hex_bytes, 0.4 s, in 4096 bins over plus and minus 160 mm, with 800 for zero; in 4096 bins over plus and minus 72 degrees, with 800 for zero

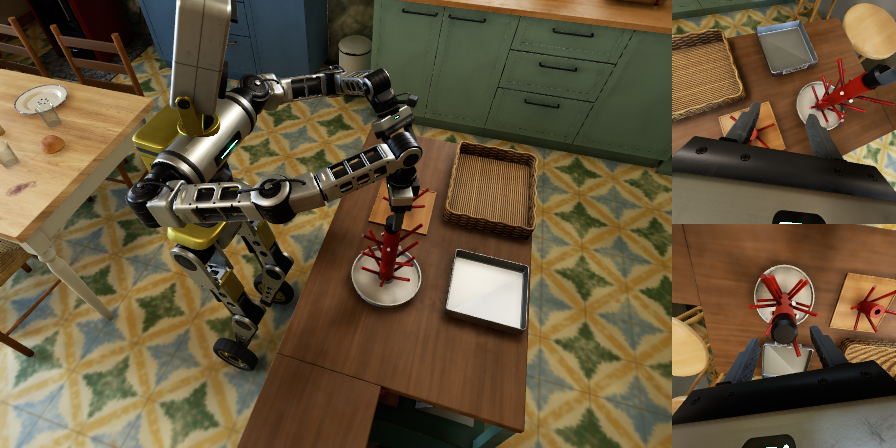R 134 801 663, 0 100 0, -4 0 100, 70. L 184 799 881, 41 78 -48, -75 0 -66, 64. Base. Camera 1119, -1 78 62, 100 2 0

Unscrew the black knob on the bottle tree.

7E180091D8008008005D18008008008008008006B0800800800
